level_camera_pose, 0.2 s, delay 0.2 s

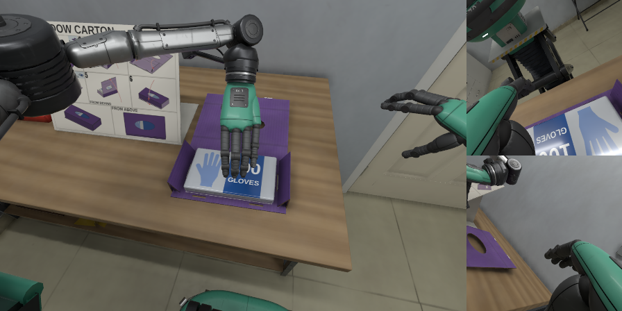R 342 332 326, -38 74 55, -44 -67 60, 96, tips 15 -12 123, 21 106 124, 4 106 125, -12 106 122, -28 103 103. L -17 363 312, -7 100 -6, 2 6 100, 96, tips 15 36 107, 21 -129 107, 4 -130 108, -13 -130 105, -30 -124 85. Base. Head 12 45. Camera 476, -2 78 62, 100 2 0
R585583331462574555456433560096t500500500i500500500m500500500r500500500l500500500 L496591328493600494502506600096t500500500i500500500m500500500r500500500l500500500 B500500500 E500500

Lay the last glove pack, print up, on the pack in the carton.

Ri500500501l500501500 L495588331504600492445509583096l500499498
